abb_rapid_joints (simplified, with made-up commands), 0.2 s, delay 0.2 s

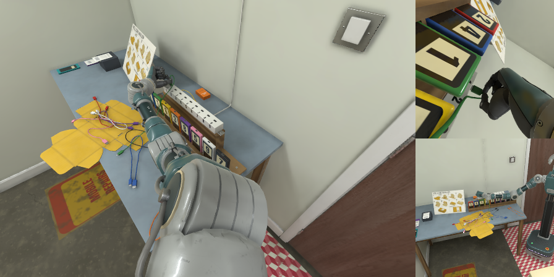R joints 30 42 41 45 -70 -49 -5, 300 -871 1001, -75 -63 -18, 64 -77 3, 0, tips 16 38 107, 19 52 109, 7 46 62, -10 44 56, -23 42 51. Torso joints 751. Base. Head -85 48. Camera 59 -84 1471, 6 -67 -74, -100 -9 0
MoveAbsJ [29.7,41.6,41.1,45.3,-70.2,-48.9,-4.7], v10, fine, tool0;
g_MoveTo 0.0;
Set_thumb [16.4,38.2,107.2];
Set_index [18.9,51.8,109.0];
Set_middle [6.6,45.6,62.4];
Set_ring [-10.1,43.6,55.7];
Set_little [-22.6,42.4,50.8];
Set_torso [751.1];
Set_base [0.0,0.0,0.0];
Set_head [-84.9,47.8];

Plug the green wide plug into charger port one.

MoveAbsJ [30.4,41.3,41.2,45.2,-69.3,-49.4,-6.9], v30, fine, tool0;
g_MoveTo 0.1;
Set_thumb [20.4,56.3,95.1];
Set_index [22.9,34.8,96.0];
Set_middle [6.6,45.5,62.5];
Set_ring [-10.2,43.6,55.6];
Set_little [-22.3,42.4,50.9];
Set_base [0.2,0.0,0.0];
